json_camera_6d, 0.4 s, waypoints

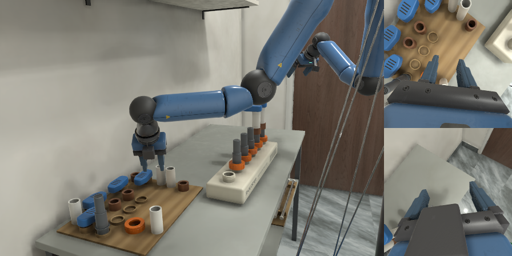R 543 -281 1577, -20 51 83, 94 -13 30, 94. L -121 118 959, 3 74 67, 100 -4 0, 42. Base. Camera 542, -5 -96 -27
{"right": {"position": [0.543, -0.281, 1.577], "rotation": [-0.264, -0.848, 0.460, 0.944, -0.129, 0.304], "gripper": 0.094}, "left": {"position": [-0.121, 0.118, 0.959], "rotation": [-0.029, -0.670, 0.742, 0.999, -0.044, -0.001], "gripper": 0.042}, "base": [0.000, 0.000, 0.000]}

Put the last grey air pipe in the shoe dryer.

{"right": {"position": [0.542, -0.281, 1.577], "rotation": [-0.266, -0.847, 0.461, 0.943, -0.130, 0.305], "gripper": 0.094}, "left": {"position": [-0.121, 0.118, 0.959], "rotation": [-0.029, -0.670, 0.742, 0.999, -0.044, -0.001], "gripper": 0.042}, "base": [-0.004, 0.016, -0.011]}
